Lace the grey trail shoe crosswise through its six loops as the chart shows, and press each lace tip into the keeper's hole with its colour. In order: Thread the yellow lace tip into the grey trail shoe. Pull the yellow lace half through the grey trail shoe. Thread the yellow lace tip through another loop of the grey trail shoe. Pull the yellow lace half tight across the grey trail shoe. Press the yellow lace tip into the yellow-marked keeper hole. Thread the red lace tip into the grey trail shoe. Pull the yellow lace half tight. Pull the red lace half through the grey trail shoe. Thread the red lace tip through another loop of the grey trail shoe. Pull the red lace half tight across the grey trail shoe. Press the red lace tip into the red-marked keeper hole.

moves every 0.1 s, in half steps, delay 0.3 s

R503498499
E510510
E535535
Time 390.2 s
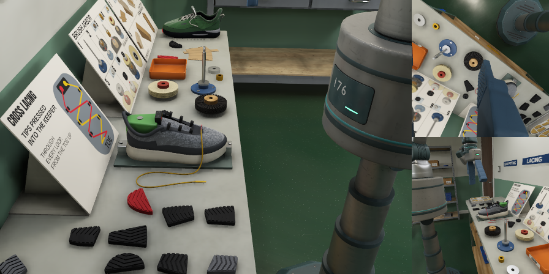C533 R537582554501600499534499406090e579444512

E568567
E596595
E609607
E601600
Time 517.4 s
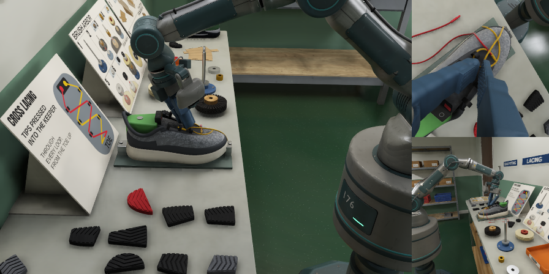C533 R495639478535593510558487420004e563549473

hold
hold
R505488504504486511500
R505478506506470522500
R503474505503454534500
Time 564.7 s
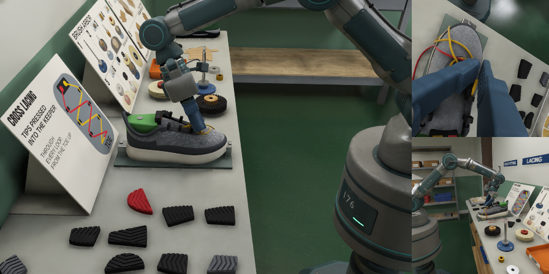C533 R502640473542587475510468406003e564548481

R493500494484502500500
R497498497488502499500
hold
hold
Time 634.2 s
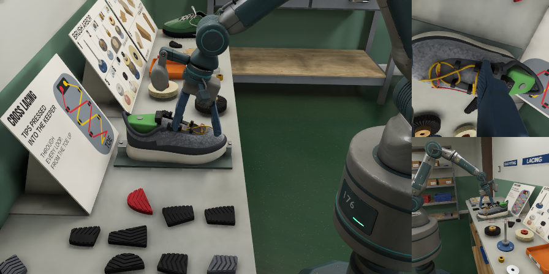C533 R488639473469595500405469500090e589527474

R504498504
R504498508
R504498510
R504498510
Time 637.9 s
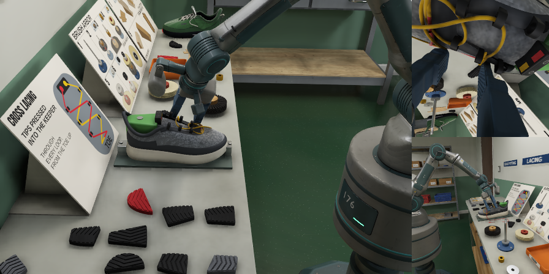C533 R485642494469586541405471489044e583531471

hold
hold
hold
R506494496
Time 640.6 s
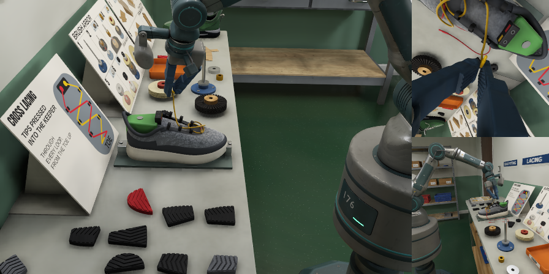C533 R482624492481594528403487479004e584530474

R502432478493492488500
R502438480493492487500
R502460488
R502486494497498497500
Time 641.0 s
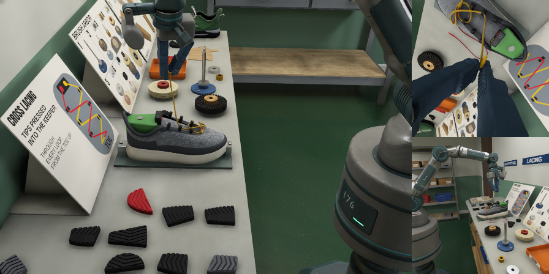C533 R481608486496598517405501469004e579534475

hold
hold
R503476497496496494500
R502456494492490488500
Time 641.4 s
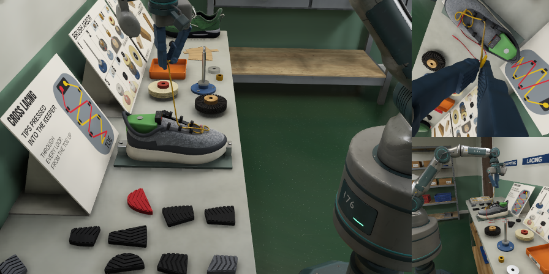C533 R480601484500599514406504466004e576536475

R503450493488486487500
R503452493486484486500
R504450491486486487500
R506454492486488487500
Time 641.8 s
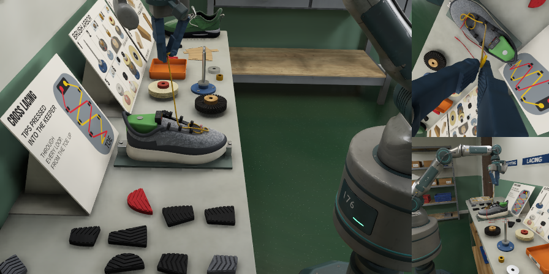C533 R480596483504599509408508461004e573539475

R507470495491492491500
hold
hold
hold
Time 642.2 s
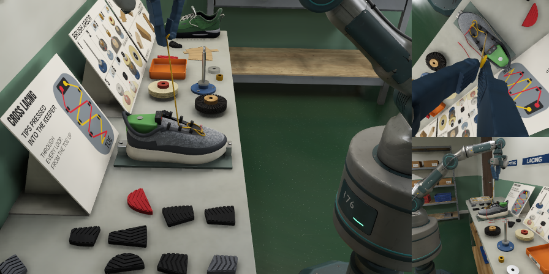C533 R480586482513599500414511451004e564548478

hold
hold
hold
R505498498
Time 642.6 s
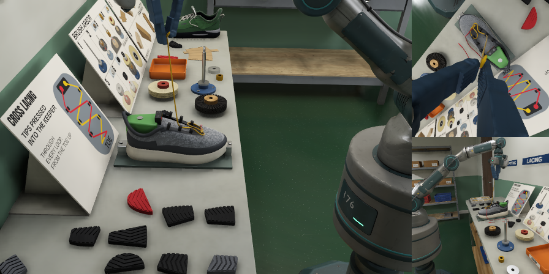C533 R480586482514599500414512450004e562550478

hold
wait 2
R514494499502492508500
R525490500503486515500
R534482501503484518500
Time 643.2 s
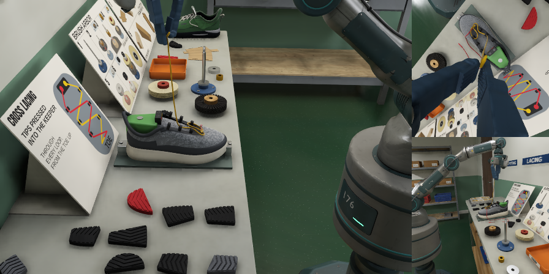C533 R481586482514599500414512450004e562550478

R531484503503484521500
R537484503504478527500
R549480503504472532500
R556476503506472535500
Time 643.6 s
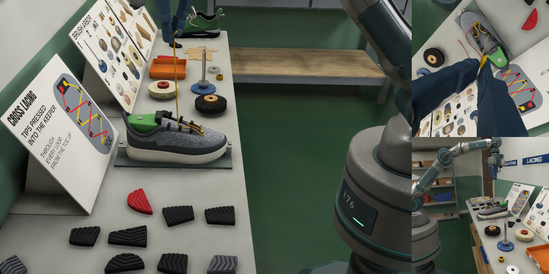C533 R485585482506600502418506444004e574538477

R553480504506474532500
R550486503505478527500
R549488503504480521500
R551490503504482520500
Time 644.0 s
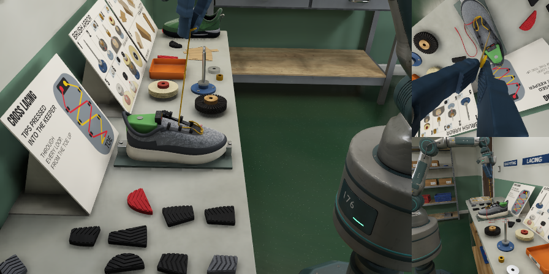C533 R493582484483598504430490429004e600522476

R551490505504484520500
R551490503503484520500
R547492502503484518500
R530494501503490510500
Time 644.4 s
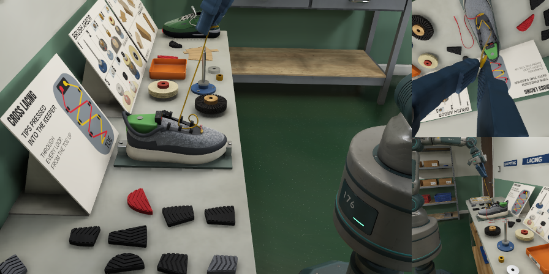C533 R504580484465593503445481419004e621515475

hold
R500498500
hold
hold
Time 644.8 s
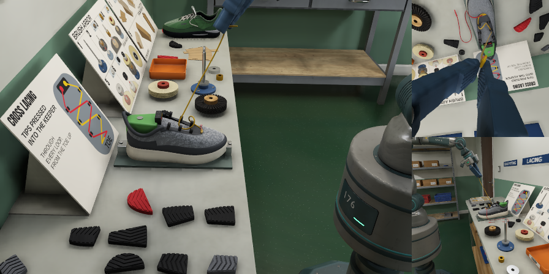C533 R512579485453588500456477413004e637514474

hold
hold
R503494501
hold
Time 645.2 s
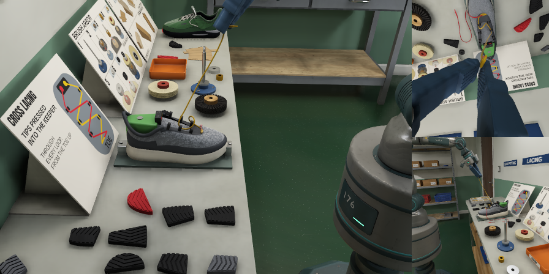C533 R512579485453588500456477413004e637514474

hold
hold
hold
hold
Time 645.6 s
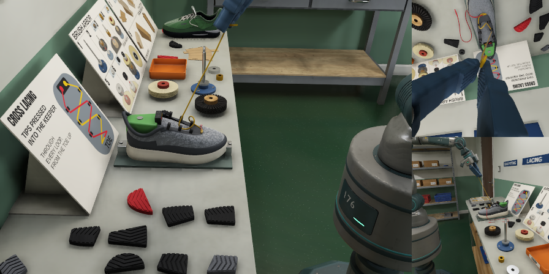C533 R512578486453588500456477413004e637514474

hold
R523502499503498498500
R543508500506496494500
R554508503507494493500
R552508503507494493500
R550510503508496493500
R551510501509496492500
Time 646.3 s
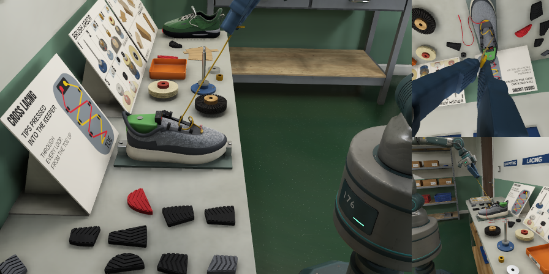C533 R516579486455589501457479412004e640514474

R552516503513492491500
R552528504518490486500
R551550504526484476500
R549566503537476469500
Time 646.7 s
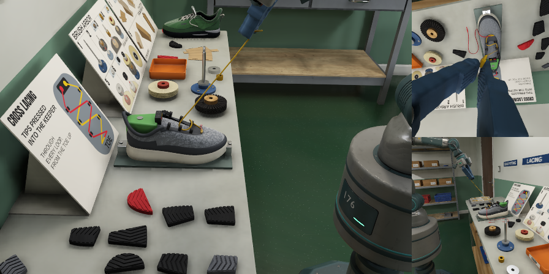C533 R529582486460591506460488409004e648514473

R546576505542474464500
R547576504542474464500
R540578505544472464500
R535578504546470461500
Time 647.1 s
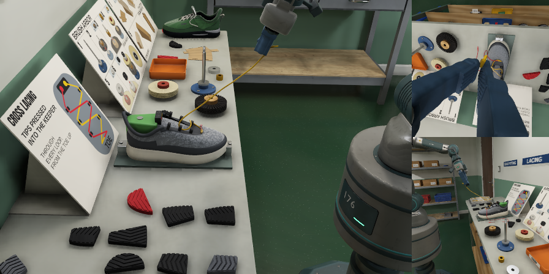C533 R539594487474594522474516405004e649514473

R526580503549470458500
R518580503550470458500
R514580503551468457500
R514578504551468457500
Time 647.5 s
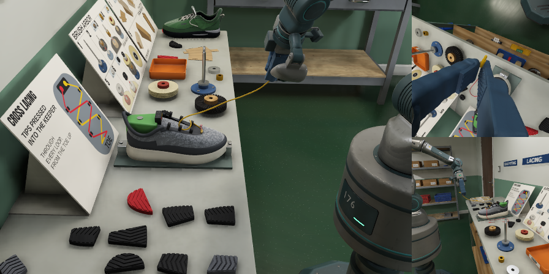C533 R547611489492586550504551414004e638514473

R511574504552468458500
R507572504550466457500
R503570505550466458500
R501570504552466458500
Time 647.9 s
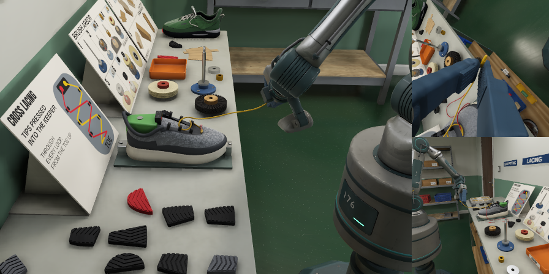C533 R549629490501561579542572444004e612518464

R498568506553466457500
R494566504552466457500
R492564505552468457500
R490566505551468456500
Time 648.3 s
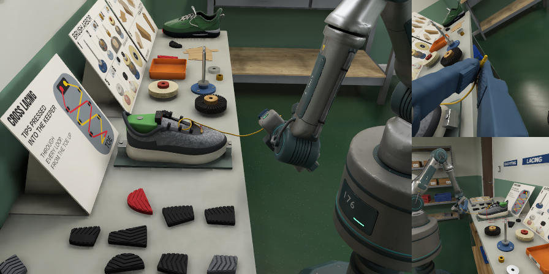C533 R549644491492526596574567488004e585534446

R482566503547468460500
R473566503542472466500
R464566501534476470500
R458566503529480476500
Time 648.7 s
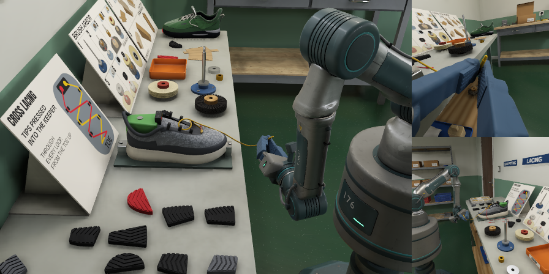C533 R546658491471494596589536529004e564564429

R458562503523484481500
R461558502517488486500
R470548502508494491500
R482540501
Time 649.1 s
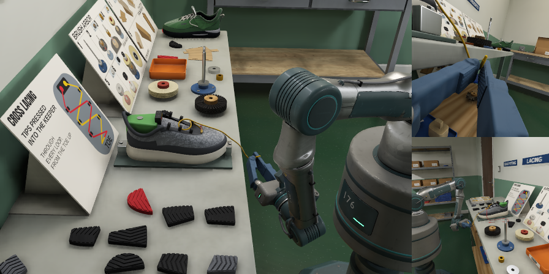C533 R538673491453478585587508550004e553592427

R490522501
hold
hold
hold
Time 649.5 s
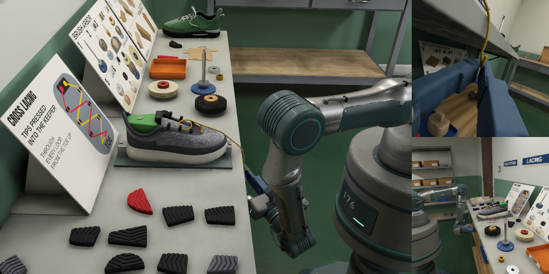C533 R532683491449475582585500553004e548606430

hold
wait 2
R499500502
hold
hold
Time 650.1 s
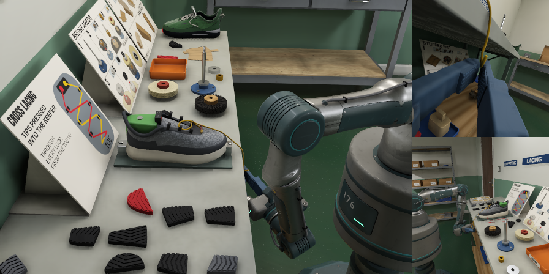C533 R532684491449476582585500553004e548607430

hold
R502498501500500500517
hold
hold
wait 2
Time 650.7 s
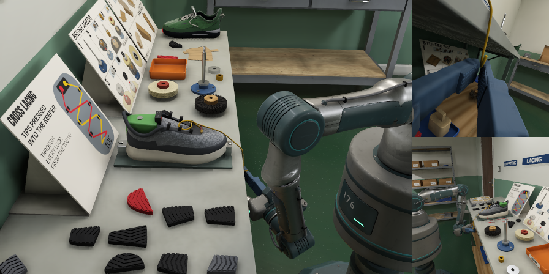C533 R532684492449476582585500553004e548607431

hold
hold
hold
R504498498
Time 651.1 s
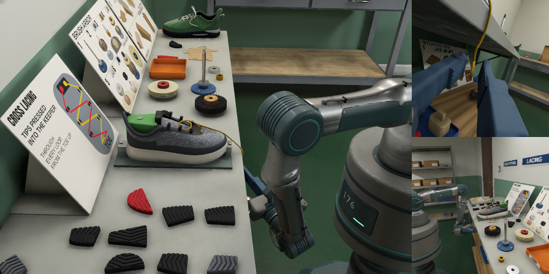C533 R532684492449476582585500553023e548607431

R510496492
R513494487
R513494487
R513494487
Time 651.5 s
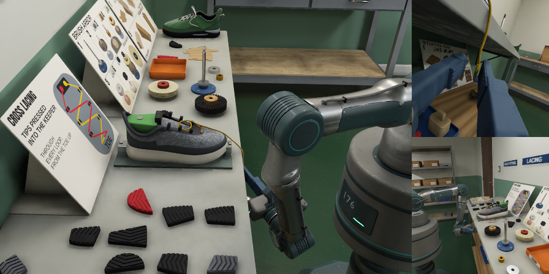C533 R532684491449476582585500553023e548607430

R514490485
R515486484
R515486484
R513490487
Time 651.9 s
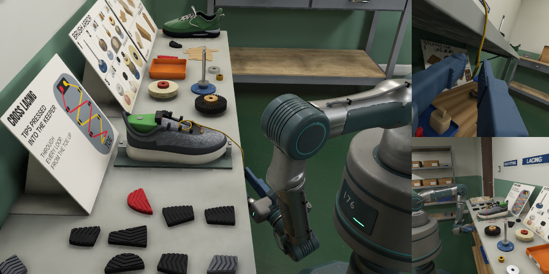C533 R534683489449476582585500553023e550606426

hold
hold
hold
hold
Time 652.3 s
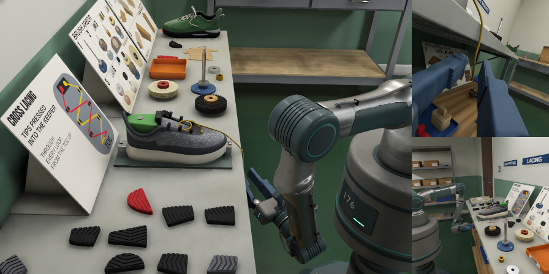C533 R537681485448476582585500553023e553604422

hold
hold
hold
hold
